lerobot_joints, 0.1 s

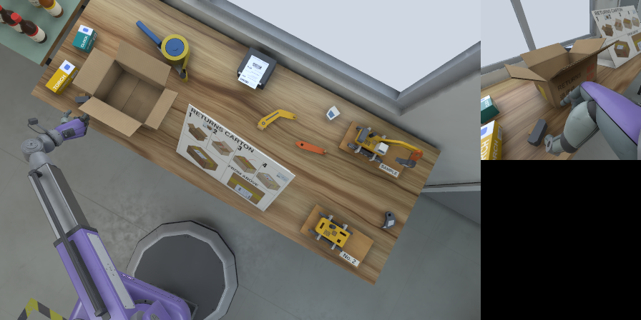R joints -60 73 240 120 70 -19, 586 575 71, 65 36 -67, 47 -88 -2, 39, tips 15 8 122, 15 87 123, 7 37 86, -9 31 78, -18 32 70. Torso joints 694. Base. Camera 525 -111 1416, 10 4 -99, 39 -92 1
{"j1.pos": -60.0, "j2.pos": 72.5, "j3.pos": 240.0, "j4.pos": 119.6, "j5.pos": 69.7, "j6.pos": -18.8, "grip.pos": 42, "thumb_x.pos": 15.1, "thumb_y.pos": 7.7, "thumb_z.pos": 122.1, "index_x.pos": 15.4, "index_y.pos": 87.3, "index_z.pos": 122.5, "middle_x.pos": 6.5, "middle_y.pos": 36.6, "middle_z.pos": 86.4, "ring_x.pos": -8.5, "ring_y.pos": 31.5, "ring_z.pos": 78.3, "little_x.pos": -18.2, "little_y.pos": 32.1, "little_z.pos": 70.3, "t1.pos": 694.3, "forward.pos": 0.0, "left.pos": 0.0, "turn_left.pos": 0.0}

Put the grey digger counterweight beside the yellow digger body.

{"j1.pos": -59.4, "j2.pos": 71.0, "j3.pos": 278.2, "j4.pos": 116.1, "j5.pos": 68.3, "j6.pos": -15.5, "grip.pos": 42, "thumb_x.pos": 15.0, "thumb_y.pos": 7.7, "thumb_z.pos": 122.1, "index_x.pos": 15.4, "index_y.pos": 87.0, "index_z.pos": 122.8, "middle_x.pos": 6.5, "middle_y.pos": 35.7, "middle_z.pos": 86.4, "ring_x.pos": -8.7, "ring_y.pos": 31.0, "ring_z.pos": 77.2, "little_x.pos": -18.0, "little_y.pos": 32.2, "little_z.pos": 70.6, "t1.pos": 694.3, "forward.pos": -0.1, "left.pos": 0.1, "turn_left.pos": 0.0}
